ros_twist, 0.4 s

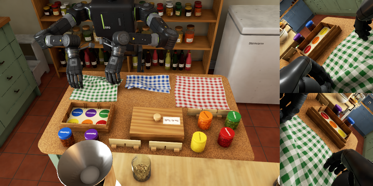R 603 -91 886, 3 1 -100, 97 24 3, 55, tips 15 11 124, 21 82 125, 4 82 125, -13 83 122, -28 85 109. L 611 88 910, 1 0 -100, -96 29 -1, 0, tips 16 -49 119, 22 -53 125, 4 -52 124, -13 -48 122, -28 -50 109. Base. Camera 1470 339 1590, -75 -10 -66, -10 99 -3

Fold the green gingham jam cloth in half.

right_twist: {linear: {x: 0.002, y: -0.002, z: -0.014}, angular: {x: 0.00, y: 0.00, z: 0.00}}
right_gripper: {position: 0.056}
right_thumb: {thumb_x: 0.000, thumb_y: 0.000, thumb_z: 0.000}
right_index: {index_x: 0.000, index_y: 0.000, index_z: 0.000}
right_middle: {middle_x: 0.000, middle_y: 0.000, middle_z: 0.000}
right_ring: {ring_x: 0.000, ring_y: 0.000, ring_z: 0.000}
right_little: {little_x: 0.000, little_y: 0.000, little_z: 0.000}
left_twist: {linear: {x: 0.000, y: 0.000, z: 0.000}, angular: {x: 0.00, y: 0.00, z: 0.00}}
left_gripper: {position: 0.000}
left_thumb: {thumb_x: 0.000, thumb_y: 0.000, thumb_z: 0.000}
left_index: {index_x: 0.000, index_y: 0.000, index_z: 0.000}
left_middle: {middle_x: 0.000, middle_y: 0.000, middle_z: 0.000}
left_ring: {ring_x: 0.000, ring_y: 0.000, ring_z: 0.000}
left_little: {little_x: 0.000, little_y: 0.000, little_z: 0.000}
cmd_vel: {linear: {x: 0.000, y: 0.000}, angular: {z: 0.000}}
